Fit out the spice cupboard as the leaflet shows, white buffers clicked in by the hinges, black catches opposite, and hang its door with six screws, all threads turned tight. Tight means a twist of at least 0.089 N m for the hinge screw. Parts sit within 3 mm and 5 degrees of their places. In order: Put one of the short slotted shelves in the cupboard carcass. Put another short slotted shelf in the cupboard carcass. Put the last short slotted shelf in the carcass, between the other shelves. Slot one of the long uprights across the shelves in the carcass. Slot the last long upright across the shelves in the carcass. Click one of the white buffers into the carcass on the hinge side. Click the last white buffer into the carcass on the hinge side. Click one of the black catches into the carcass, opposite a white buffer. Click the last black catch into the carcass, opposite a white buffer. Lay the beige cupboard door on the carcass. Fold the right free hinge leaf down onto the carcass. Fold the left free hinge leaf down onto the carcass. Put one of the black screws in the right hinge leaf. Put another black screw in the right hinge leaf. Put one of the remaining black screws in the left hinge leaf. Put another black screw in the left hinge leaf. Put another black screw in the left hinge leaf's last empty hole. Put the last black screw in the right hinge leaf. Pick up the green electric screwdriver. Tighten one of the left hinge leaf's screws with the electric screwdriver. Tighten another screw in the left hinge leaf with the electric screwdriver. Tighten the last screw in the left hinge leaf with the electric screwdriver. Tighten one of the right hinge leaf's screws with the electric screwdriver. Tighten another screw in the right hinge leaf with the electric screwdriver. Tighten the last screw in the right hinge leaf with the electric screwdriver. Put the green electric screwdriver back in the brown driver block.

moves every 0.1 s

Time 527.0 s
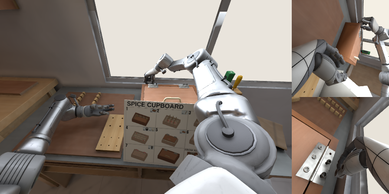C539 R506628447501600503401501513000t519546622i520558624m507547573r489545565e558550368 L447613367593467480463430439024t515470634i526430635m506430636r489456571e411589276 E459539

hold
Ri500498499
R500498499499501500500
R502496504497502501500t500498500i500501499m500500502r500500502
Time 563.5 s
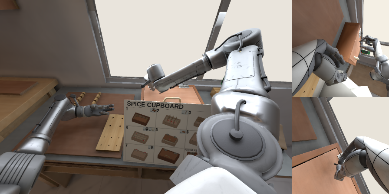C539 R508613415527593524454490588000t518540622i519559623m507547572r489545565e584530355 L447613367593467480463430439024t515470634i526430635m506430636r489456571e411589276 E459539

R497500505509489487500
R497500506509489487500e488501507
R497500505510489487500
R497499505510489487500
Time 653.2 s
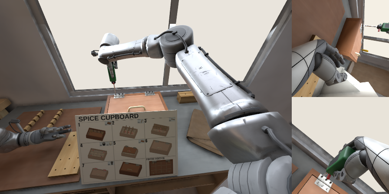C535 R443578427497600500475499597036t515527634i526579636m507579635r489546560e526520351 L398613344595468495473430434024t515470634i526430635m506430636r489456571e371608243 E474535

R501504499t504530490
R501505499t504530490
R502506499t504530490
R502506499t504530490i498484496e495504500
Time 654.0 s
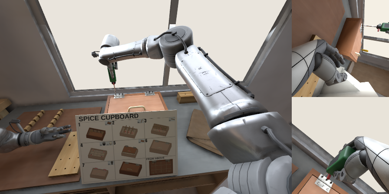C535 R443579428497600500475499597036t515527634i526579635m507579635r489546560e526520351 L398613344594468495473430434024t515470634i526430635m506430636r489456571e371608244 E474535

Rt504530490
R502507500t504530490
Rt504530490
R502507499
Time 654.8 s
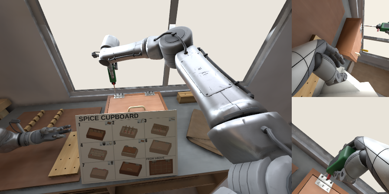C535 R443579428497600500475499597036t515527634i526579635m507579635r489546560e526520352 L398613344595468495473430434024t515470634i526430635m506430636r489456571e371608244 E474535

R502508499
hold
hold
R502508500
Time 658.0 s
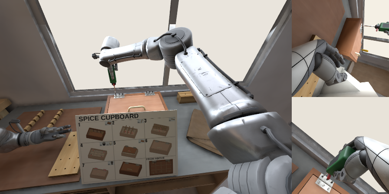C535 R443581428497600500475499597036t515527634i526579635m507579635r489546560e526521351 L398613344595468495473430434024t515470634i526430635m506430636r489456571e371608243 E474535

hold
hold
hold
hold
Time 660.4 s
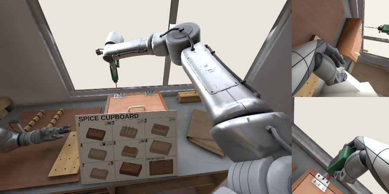C535 R448576428496600501470498596036t515527634i526579635m507579635r489546560e531517351 L398613344595468495473430434024t515470634i526430635m506430636r489456571e371608243 E474535

R510498500500505500500
R504498499500502500500
hold
R501498498
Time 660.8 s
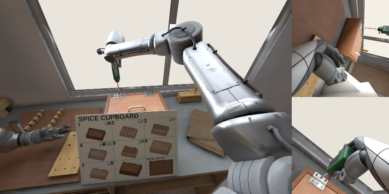C535 R450576429496600500475499597036t515527634i526579635m507579635r489546560e532517351 L398613344595468495473430434024t515470634i526430635m506430636r489456571e371608243 E474535

R501499498
R501501498
R501504498499500500500
R501505498
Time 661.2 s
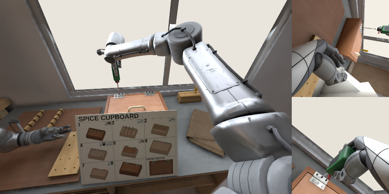C535 R449577428496600500475499597036t515527634i526579635m507579635r489546560e532518351 L398613344595468495473430434024t515470634i526430635m506430636r489456571e371608243 E474535

R501504499
R502504498
R502504498t507530490
R502504498
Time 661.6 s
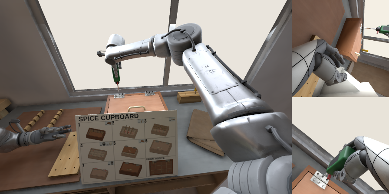C535 R449578428496600500475499597036t515527634i526579635m507579635r489546560e532518352 L398613344595468495473430434024t515470634i526430635m506430636r489456571e371608243 E474535

R501505500
R501506500
hold
hold
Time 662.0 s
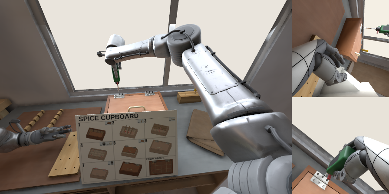C535 R449579429496600500475499597036t515527634i526579635m507579635r489546560e532519352 L398613344595468495473430434024t515470634i526430635m506430636r489456571e371608244 E474535

R502506499
hold
R502506499
hold
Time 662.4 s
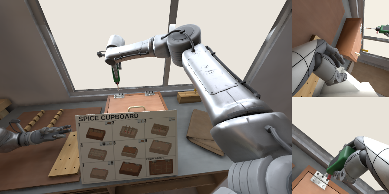C535 R449579429496600500475499597036t515527634i526579635m507579635r489546560e532519352 L398613344595468495473430434024t515470634i526430635m506430636r489456571e371608244 E474535

R502506499
R502507499
hold
Rt507530489m499486496
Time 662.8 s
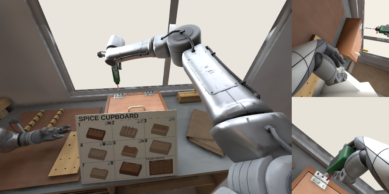C535 R449579429496600500475499597036t515527634i526579635m507579635r489546560e532519352 L398613344595468495473430434024t515470634i526430635m506430636r489456571e371608244 E474535

Rt507530489
R502507499t507530489
Rt507530490
R502507499
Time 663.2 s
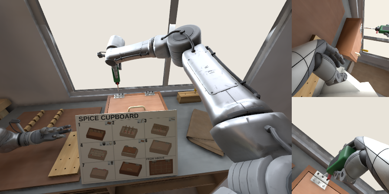C535 R449580429496600500475499597036t515527633i526579635m507579635r489546560e532519352 L398613344595468495473430434024t515470634i526430635m506430636r489456571e371608244 E474535

hold
hold
R502507499t507530490
R502507499t507530490
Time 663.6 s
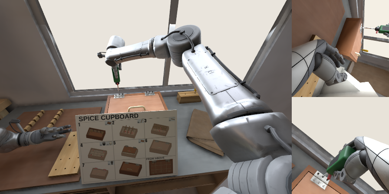C535 R449580429496600500475499597036t515527633i526579635m507579635r489546560e532519352 L398613344595468495473430434024t515470634i526430635m506430636r489456571e371608244 E474535

Rt507530490
Rt507530490
Rt507530490
Rt507530490
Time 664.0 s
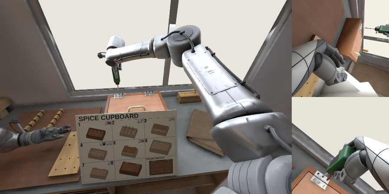C535 R449580429496600500475499597036t515527633i526579635m507579635r489546560e532520352 L398613344595468495473430434024t515470634i526430635m506430636r489456571e371608244 E474535

Rt507530490
Rt507530490
Rt507530490
Rt507530490
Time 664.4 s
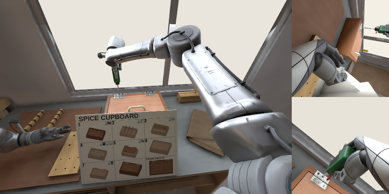C535 R449580429496600500475499597036t515527633i526579635m507579635r489546560e532520352 L398613344595468495473430434024t515470634i526430635m506430636r489456571e371608244 E474535

Rt507530490
Rt507530490
Rt507530490
Rt507530490
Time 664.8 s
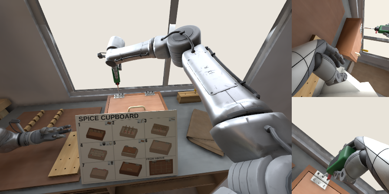C535 R449580429496600500475499597036t515527633i526579635m507579635r489546560e532520352 L398613344595468495473430434024t515470634i526430635m506430636r489456571e371608243 E474535

Rt507530490
Rt507530490
Rt507530490
R502504499t507530490
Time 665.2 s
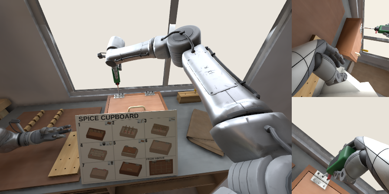C535 R449581428496600500475499597036t515527633i526579635m507579635r489546560e532520352 L398613344595468495473430434024t515470634i526430635m506430636r489456571e371608243 E474535

Rt507530490
Rt507530490
Rt507530490
Rt507530490
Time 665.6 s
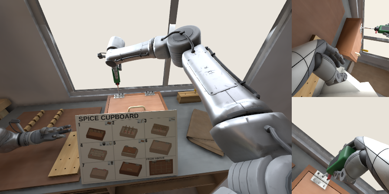C535 R449581429496600500475499597036t515527633i526579635m507579635r489546560e532520352 L398613344595468495473430434024t515470634i526430635m506430636r489456571e371608243 E474535

Rt507530490
Rt507530490
Rt507530490
Rt507530490
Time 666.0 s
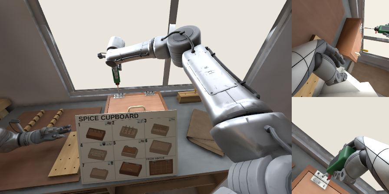C535 R449581428496600500474499597036t515527633i526579635m507580635r489546560e532520352 L398613344595468495473430434024t515470634i526430635m506430636r489456571e371608243 E474535

Rt507530490
Rt507530490
Rt507530490
Rt507530490
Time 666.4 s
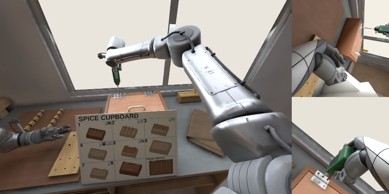C535 R449581428496600500474499597036t515527633i526578635m508580635r489546560e532520352 L398613344595468495473430434024t515470634i526430635m506430636r489456571e371608243 E474535

Rt507530490
Rt508530490m498485496
Rt508530490
Rt508530490
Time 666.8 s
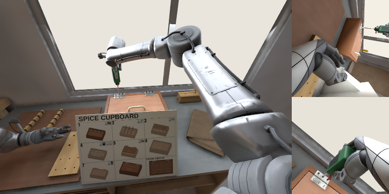C535 R449581428496600500473499596036t515527633i527578635m508580635r489546560e533520352 L398613344595468495473430434024t515470634i526430635m506430636r489456571e371608243 E474535

Rt508530490
Rt508530490
Rt508530490
R502501499500501500500t508530490
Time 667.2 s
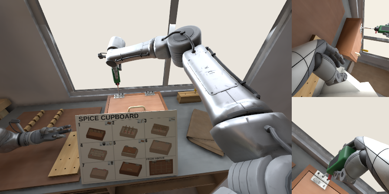C535 R449581428496600500473499596036t515527633i527578635m508580635r489546560e533520352 L398613344595468495473430434024t515470634i526430635m506430636r489456571e371608243 E474535

R502499499500498500500t508530490
R502498500499493500500t508530490
R502497500499490500500t508530490
R502495499500493500500t508530490
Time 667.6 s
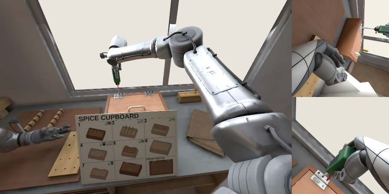C535 R450581428496600499464500593036t515527633i526579635m507580635r489546560e534521353 L398613344595468495473430434024t515470634i526430635m506430636r489456571e371608243 E474535

R502492498t508530490i498484496m499486496
R502486498t508530490
R503484498500502500500t508530490
R508487499500505500500t508530490e497495498
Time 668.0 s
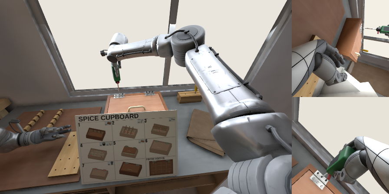C535 R450577428497600499462500593036t515527633i525579635m506579635r489546560e535519352 L398613344595468495473430434024t515470634i526430635m506430636r489456571e371608243 E474535

R513493500500508501500t508530490e501494498
R516497501500509501500t508530490
R515498501500508501500t508530490
R509498500500505500500t508530490
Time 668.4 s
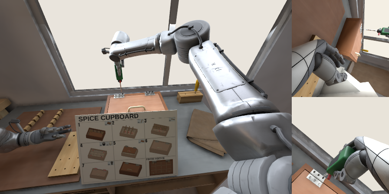C535 R455576429495600499473499596036t515527633i525579635m506579635r489546560e538516351 L398613344595468495473430434024t515470634i526430635m506430636r489456571e371608243 E474535

Rt508530490
Rt508530490
Rt508530490
R502499499t508530490
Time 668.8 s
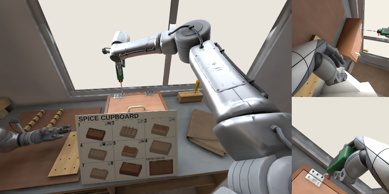C535 R456576429496600499475499597036t515527633i525579635m506579635r489546560e538516351 L398613344595468495473430434024t515470634i526430635m506430636r489456571e371608243 E474535

R502502499t508530490
R501505498t508530490
R500506498t507530490
R501505499t507530490
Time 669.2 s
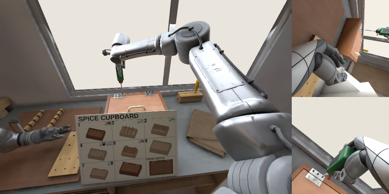C535 R456578429496600499475499597036t515527633i525579635m506579635r489546560e538517352 L398613344595468495473430434024t515470634i526430635m506430636r489456571e371608243 E474535

R501504499t507530490
R502504498t507530490
R501505498t507530490
R502506499
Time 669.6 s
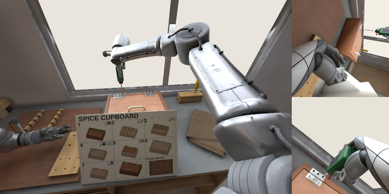C535 R455579429495600500475499597036t515527633i525579635m506579635r489546560e538518353 L398613344595468495473430434024t515470634i526430635m506430636r489456571e371608243 E474535

R501506500
hold
R502507499
hold
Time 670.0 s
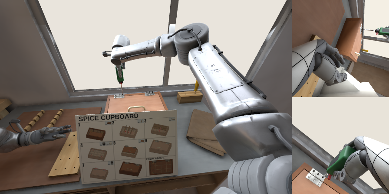C535 R455579430495600500475499597036t515527633i525579635m506579635r489546560e538518353 L398613344595468495473430434024t515470634i526430635m506430636r489456571e371608244 E474535

R502507499
hold
hold
R502507499
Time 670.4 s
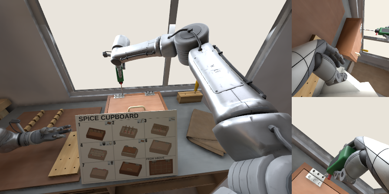C535 R455579430495600500475499597036t515527633i525579635m506579635r489546560e538518353 L398613344595468495473430434024t515470634i526430635m506430636r489456571e371608244 E474535

hold
R502507499
hold
hold
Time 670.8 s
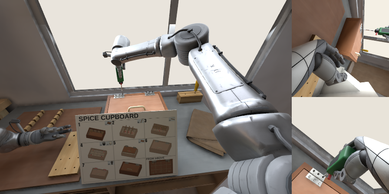C535 R455579430495600500475499597036t515527633i525579635m506579635r489546560e538518353 L398613344595468495473430434024t515470634i526430635m506430636r489456571e371608244 E474535

R502507499
R502507499
R502507499
hold
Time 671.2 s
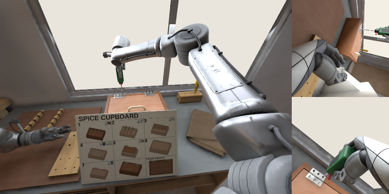C535 R455580430495600500475499597036t515527633i525579635m506579635r489546560e538519353 L398613344595468495473430434024t515470634i526430635m506430636r489456571e371608244 E474535

R501507499
hold
R502507499
R502507499
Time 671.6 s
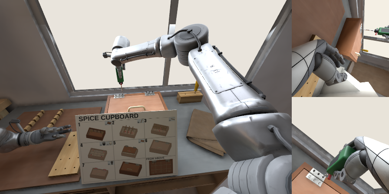C535 R455580430495600500475499597036t515527633i525579635m506579635r489546560e538519353 L398613344595468495473430434024t515470634i526430635m506430636r489456571e371608244 E474535

hold
hold
hold
hold
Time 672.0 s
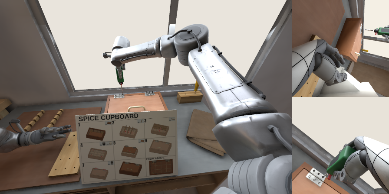C535 R455580430495600500475499597036t515527633i525579635m506579635r489546560e538519353 L398613344595468495473430434024t515470634i526430635m506430636r489456571e371608244 E474535

hold
hold
hold
hold
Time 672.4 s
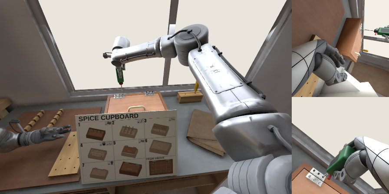C535 R455581430495600500475499597036t515527633i525579635m506579635r489546560e538519353 L398613344595468495473430434024t515470634i526430635m506430636r489456571e371608244 E474535

hold
Rt505529491m500486496
hold
hold
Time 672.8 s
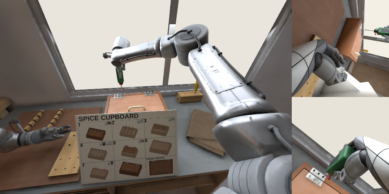C535 R455581430495600500475499597036t515527633i525579635m507579635r489546560e538519353 L398613344595468495473430434024t515470634i526430635m506430636r489456571e371608243 E474535

hold
Rt505530490
hold
R502504499
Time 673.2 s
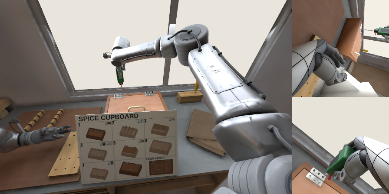C535 R455581430496600500474499597036t515527633i525579635m507579635r489546560e538519353 L398613344595468495473430434024t515470634i526430635m506430636r489456571e371608243 E474535

hold
hold
hold
hold
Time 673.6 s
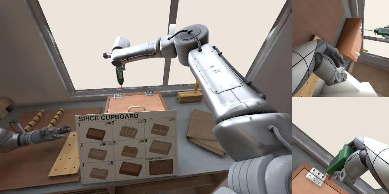C535 R455581430496600500474499597036t515527633i526578635m507580635r489546560e538519353 L398613344595468495473430434024t515470634i526430635m506430636r489456571e371608243 E474535

hold
hold
R502504499500502500500
hold
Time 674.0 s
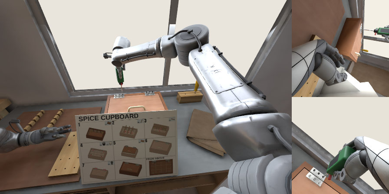C535 R455581430496600500473499596036t515527633i526578635m508580635r489546560e538519353 L398613344595468495473430434024t515470634i526430635m506430636r489456571e371608243 E474535

hold
R502502499500501500500
R502500499500498500500
R502499500499493500500
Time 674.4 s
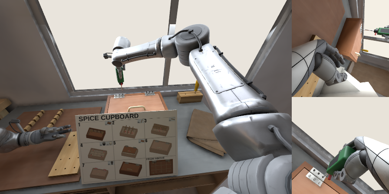C535 R455581429496600500471498596036t515527633i526578635m507580635r489546560e539519353 L398613344594468495473430434024t515470634i526430635m506430636r489456571e371608243 E474535

R502498500499490500500
R502496499500492500500
R501492498
R505483499e497493498
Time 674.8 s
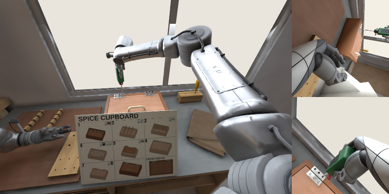C535 R456580429496600499461499592036t515527633i525579635m507579635r489546560e541519353 L398613344595468495473430434024t515470634i526430635m506430636r489456571e371608243 E474535

R511474500500502500500
R526474502500503500500
R540480504500504501500
R551487506500505501500
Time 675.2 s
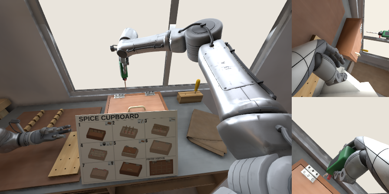C535 R465571431496600499465499594036t515527633i525579635m507579635r489546560e548515352 L398613344594468495473430434024t515470634i526430635m506430636r489456571e372608243 E474535

R554491507500505500500e534496496
R554494507500504500500e533497495
R552496506500504500500e532499495
R549501505500505500500e529502495
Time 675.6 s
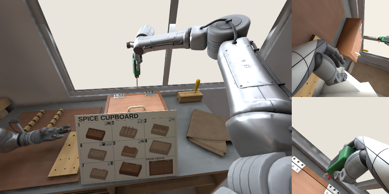C535 R486569434495600500471499596036t515527633i525579635m507579635r489546560e564513349 L398613344595468495473430434024t515470634i526430635m506430636r489456571e371608243 E474535

R544506504500504500500e525505496
R531512503499503500500e515508499
R517515501e506508502
R505510500
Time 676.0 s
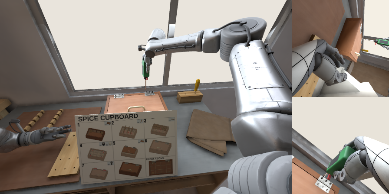C535 R500574436495600499475499597036t515527633i525579635m507579635r489546560e573515348 L398613344595468495473430434024t515470634i526430635m506430636r489456571e371608243 E474535

hold
R500498498t504530490
Rt504530490
Rt504530490
